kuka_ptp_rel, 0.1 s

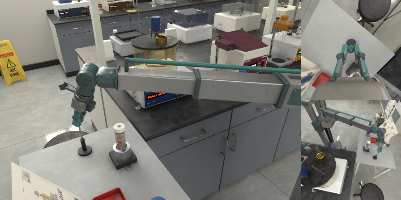R joints 31 95 252 236 -8 -73 -159, 919 -555 167, 26 -32 -91, -77 -63 0, 19. Torso joints 651. Base. Camera 1007 270 713, -38 -77 -51, -88 47 -4

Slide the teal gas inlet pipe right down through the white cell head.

PTP_REL {A1 0.01, A2 0.30, A3 0.1, A4 0.2, A5 0.02, A6 -0.29, A7 -0.05}
GRIP(11.1)
